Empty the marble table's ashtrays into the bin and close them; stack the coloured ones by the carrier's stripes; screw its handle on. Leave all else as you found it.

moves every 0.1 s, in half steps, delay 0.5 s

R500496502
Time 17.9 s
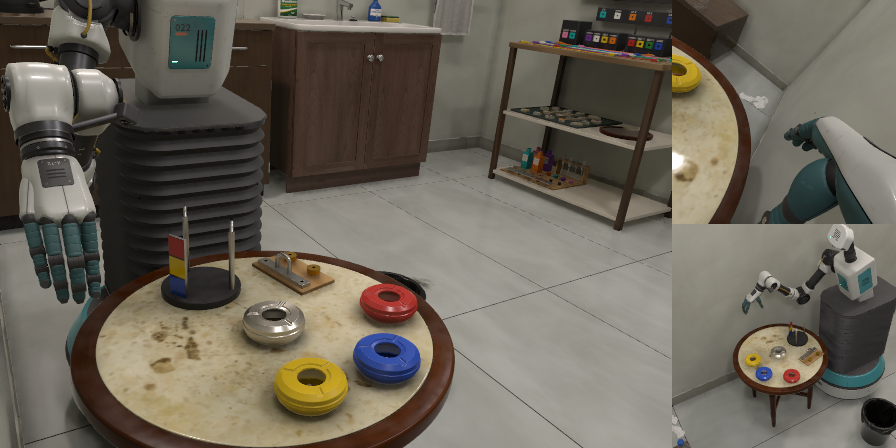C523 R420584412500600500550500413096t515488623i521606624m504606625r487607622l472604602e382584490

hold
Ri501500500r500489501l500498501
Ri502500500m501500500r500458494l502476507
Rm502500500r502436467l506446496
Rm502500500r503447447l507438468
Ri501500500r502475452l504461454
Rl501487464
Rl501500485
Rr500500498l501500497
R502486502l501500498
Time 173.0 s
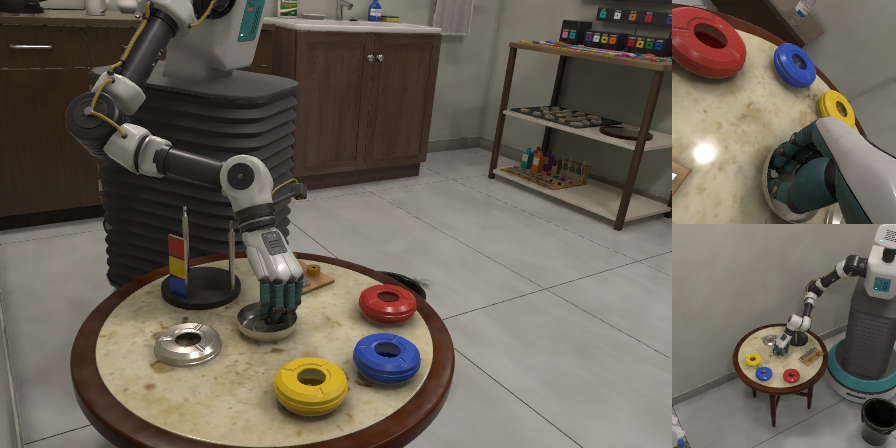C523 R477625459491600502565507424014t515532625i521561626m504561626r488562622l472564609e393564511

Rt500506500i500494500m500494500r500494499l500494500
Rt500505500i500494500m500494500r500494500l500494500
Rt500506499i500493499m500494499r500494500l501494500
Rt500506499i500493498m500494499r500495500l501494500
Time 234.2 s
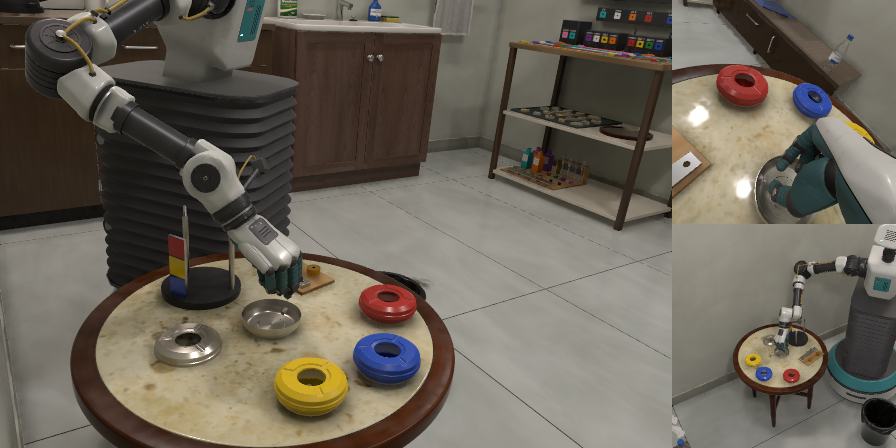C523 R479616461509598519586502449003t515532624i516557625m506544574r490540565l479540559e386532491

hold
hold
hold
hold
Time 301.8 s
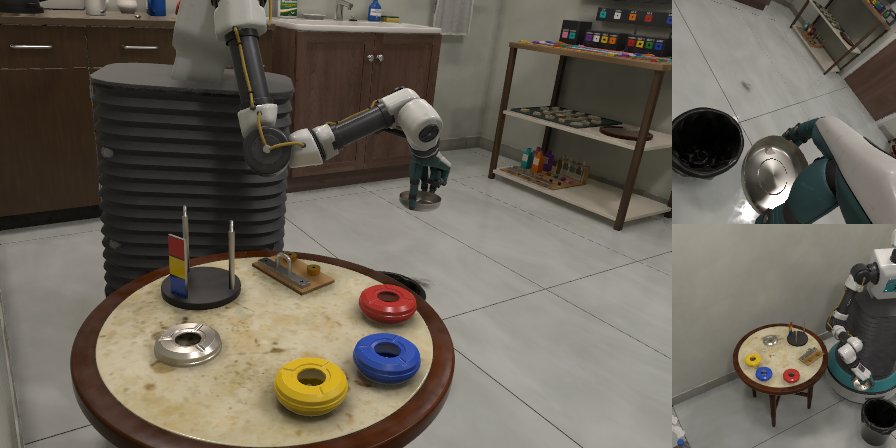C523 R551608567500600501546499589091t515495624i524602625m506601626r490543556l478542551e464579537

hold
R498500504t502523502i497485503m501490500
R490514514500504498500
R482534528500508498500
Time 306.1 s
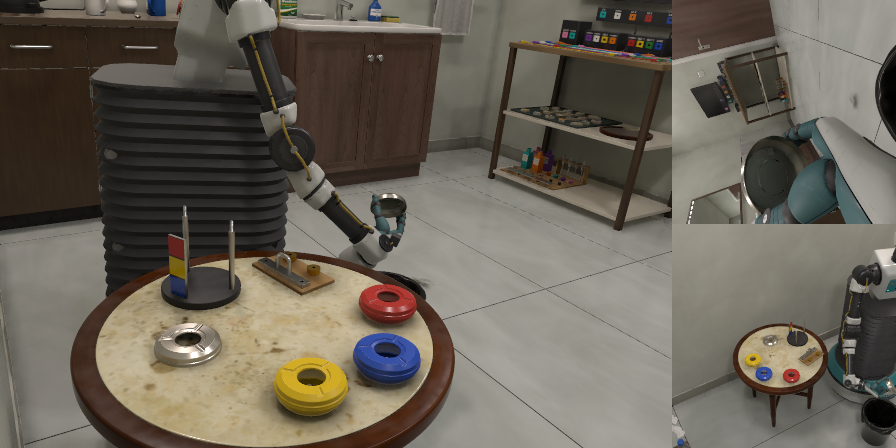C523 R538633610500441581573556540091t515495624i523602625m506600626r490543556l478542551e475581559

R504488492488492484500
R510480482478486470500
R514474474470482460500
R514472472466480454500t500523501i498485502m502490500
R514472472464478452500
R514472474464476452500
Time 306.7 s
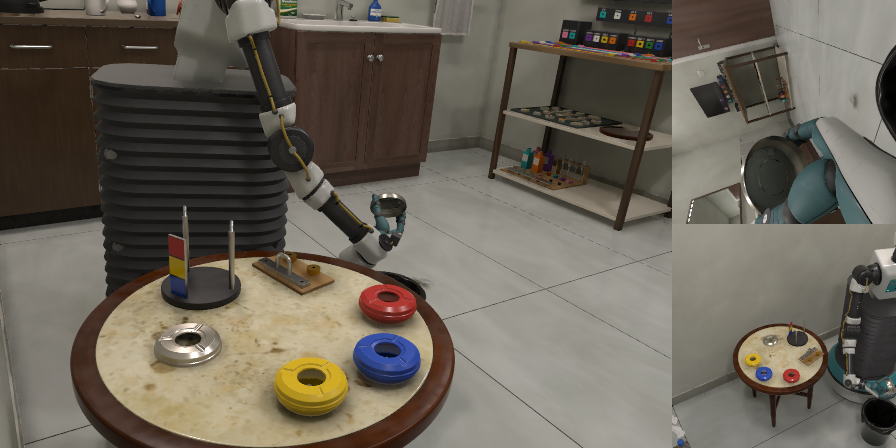C523 R538633610499442581573556540091t515495624i523602625m506600626r490543556l478542551e475582558

R514472474466478452500
R514470474468478454500
R514470472466476452500
R514470476466476452500
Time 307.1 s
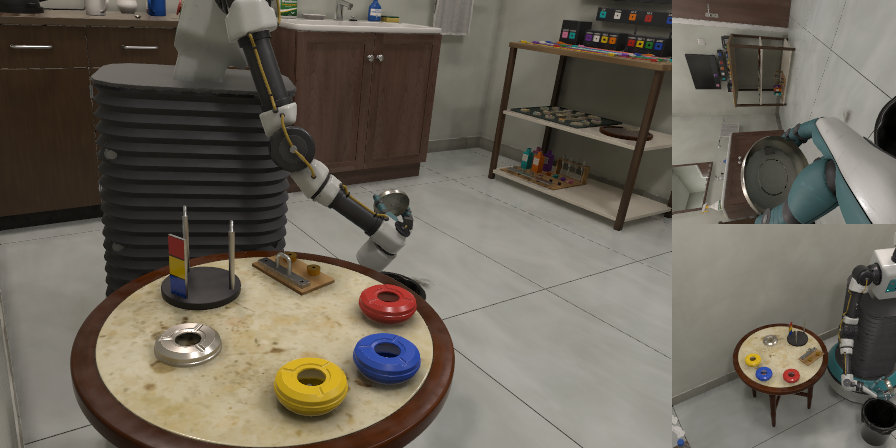C523 R540630606476462589581543540091t515495624i523602625m506600626r490543556l478542551e475580553

R512470476466476452500t502523502i498487503
R512470476468478452500
R510472476468476452500
R510472476466476452500
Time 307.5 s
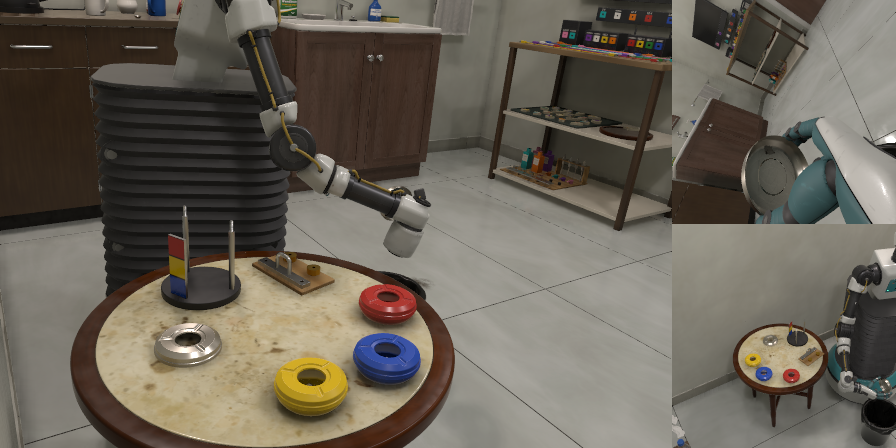C523 R543626600454497589586525545090t514495624i523601625m507600626r490543556l478542551e476579548

R510470476466476454500
R510470476468476454500
R508470476468476452500
R508472476466476454500
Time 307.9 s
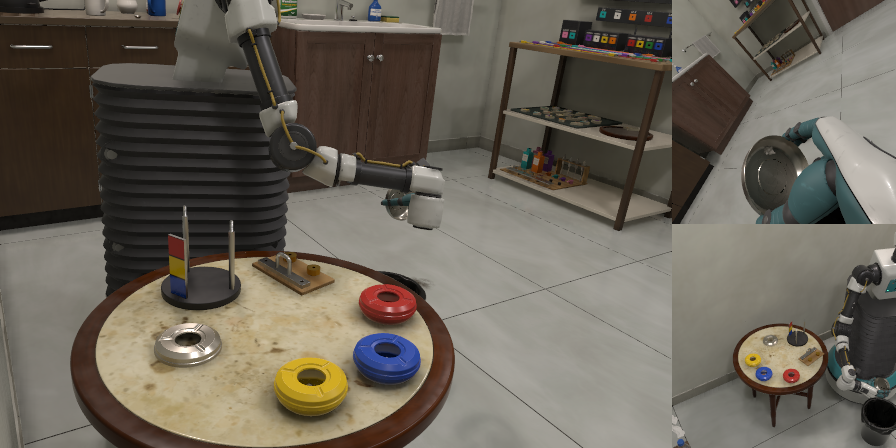C523 R545622595446530578583510554091t514495624i523601625m507600626r490543556l478542551e476577544

R506470476466476454500
R506470476466476454500
R506470476466476454500
R508468474466474456500t503523502m500491500
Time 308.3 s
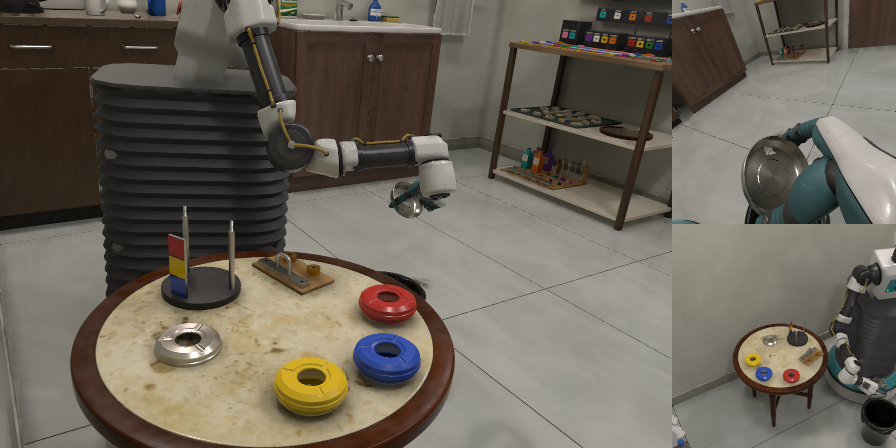C523 R548619589450565557574498567091t515495624i523602625m507600626r490543556l478542551e475577541

R506472476470478462500
R504478480474482468500
R502484490484490480500
hold
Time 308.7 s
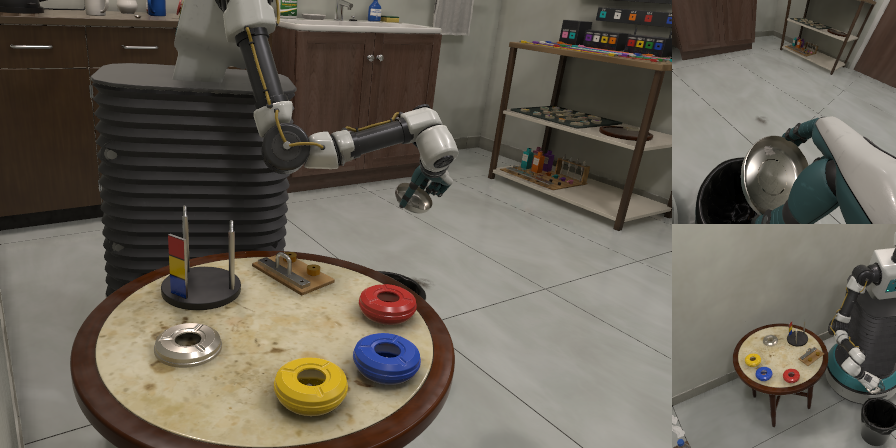C523 R550614582469590531560493580091t515495624i523602625m507600626r490543556l478542551e473577540

Rt500523502i499485503
hold
hold
B500500497
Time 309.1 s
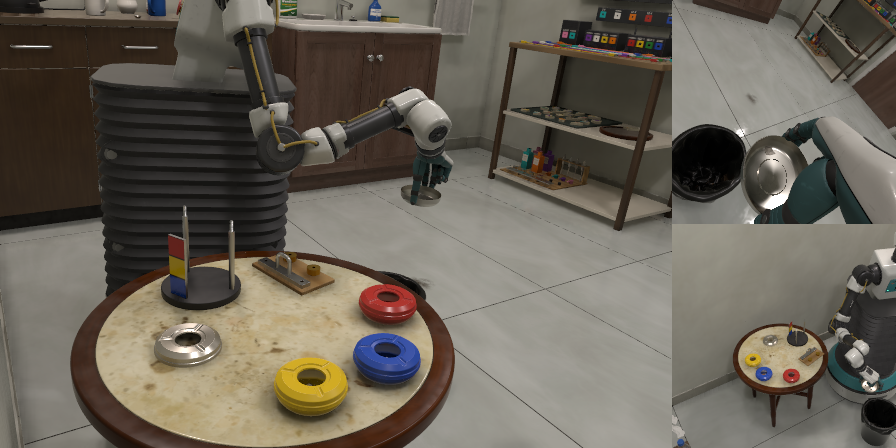C523 R553609576495600506544497590091t516495624i523602625m506600626r490543556l478542551e470578540

B500500487
B500500472
Rt499523502 B500500458
B500500446
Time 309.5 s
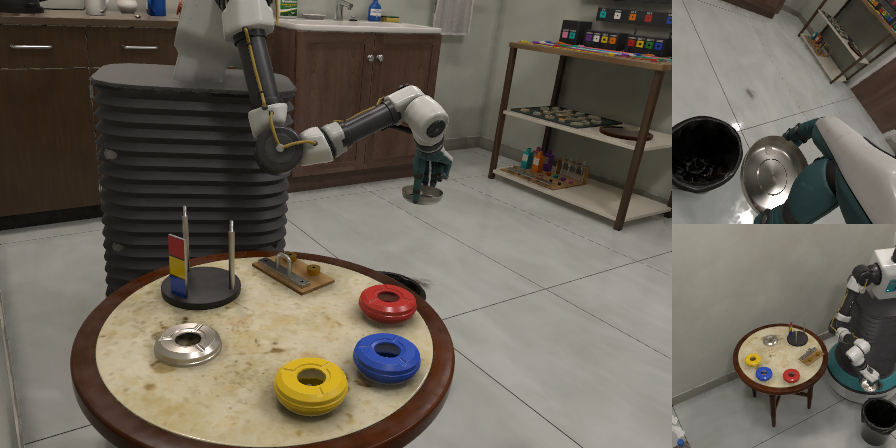C523 R553608575501600501541499591091t516495624i524602625m506600626r490543556l478542551e469579541

B500500437
B500500430
B500500426
B500500426
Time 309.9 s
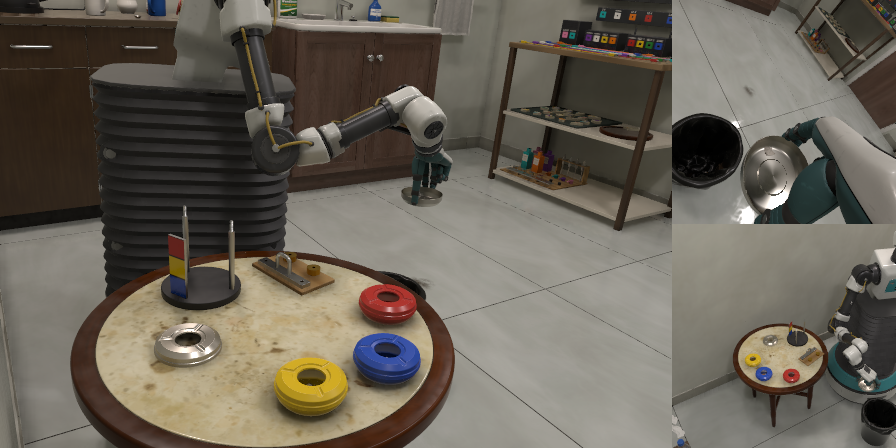C523 R552608570500600501545499589091t516495624i524602626m506600626r490543556l478542551e467579539

B500500429
B500500435
Rt502524502 B500500443
B500500454
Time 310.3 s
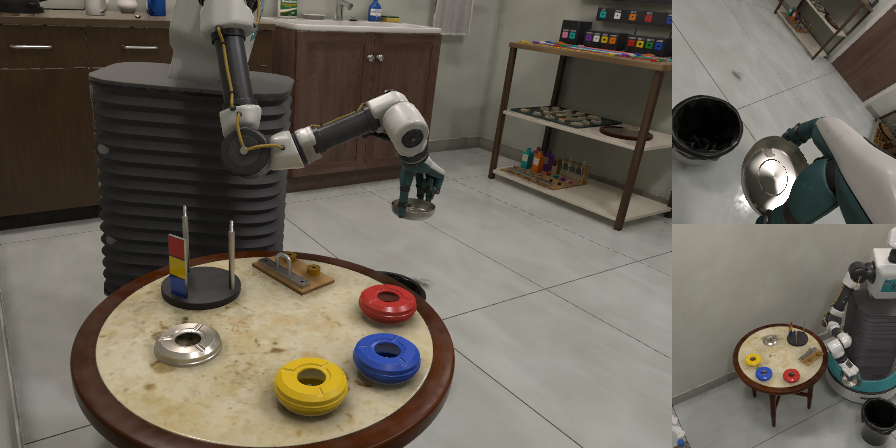C523 R543608547501600501560499580091t514495624i524601626m506600626r490543556l478542551e453579531

B500500468
B500500482
hold
hold
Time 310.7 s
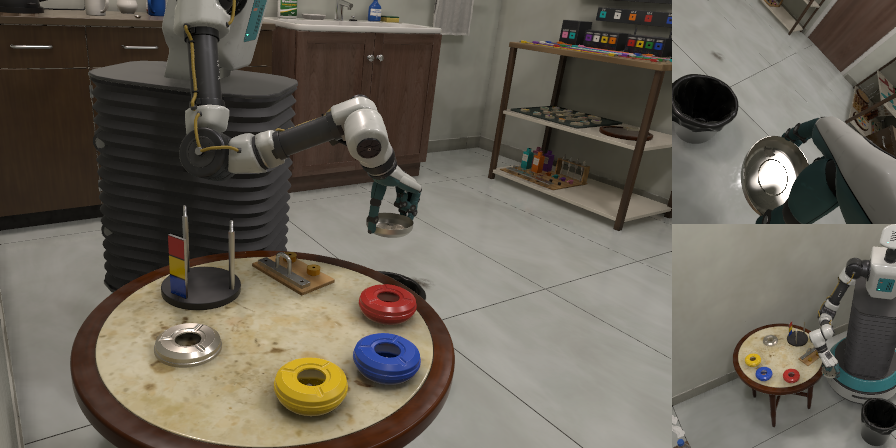C523 R527608522501600501575498566091t514495624i524601626m506600626r490543556l478542551e436579526

hold
hold
hold
R488500482
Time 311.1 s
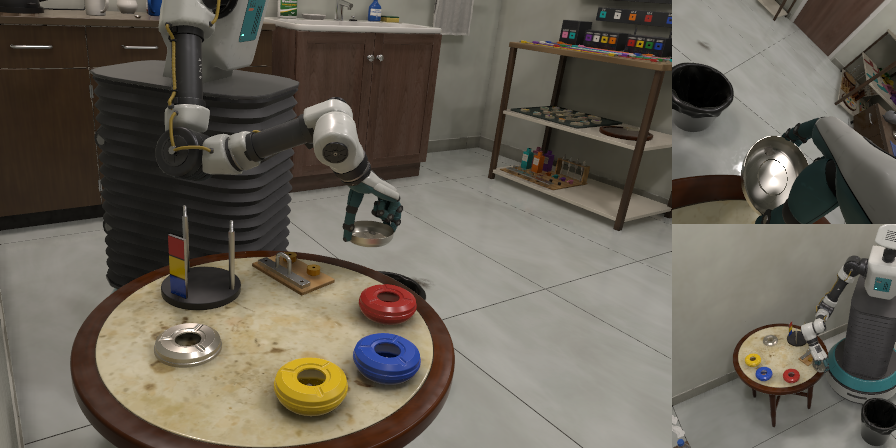C523 R517608512501600501582498557091t515495624i524601626m506600626r490543556l478542551e428579525

R476504462500498500500
R460510436
R450512420500496500500
R444514410
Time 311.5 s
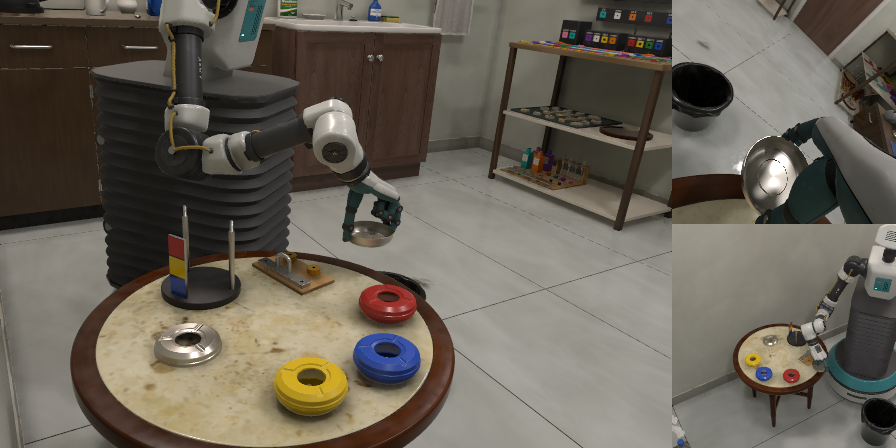C523 R517608512501600501582499557091t515495624i524601626m506600626r490543556l478542551e428579525

R444514408500496500500
R444516408500496498500
R444514408500496498500
R444514408500496500500
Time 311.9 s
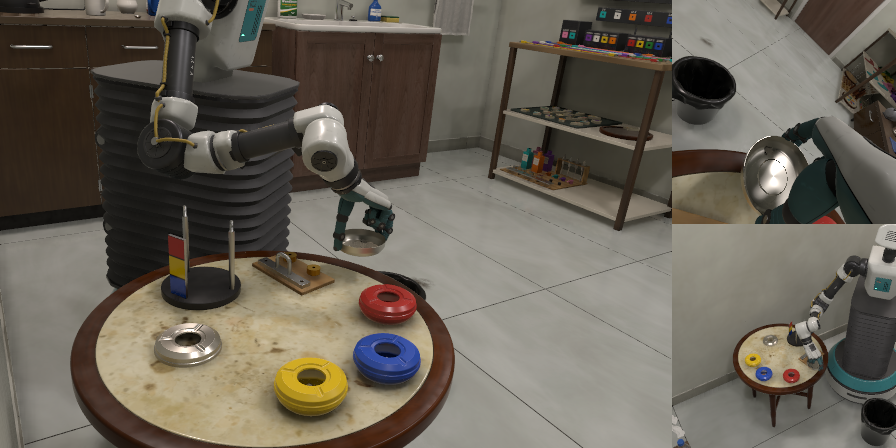C523 R513610504501600501581499558091t515495624i524601626m506600626r490543556l478542551e422574517

R444514408t503523502i497486503
R444516408498496500500
R446514410498496500500
R448516416498496500500
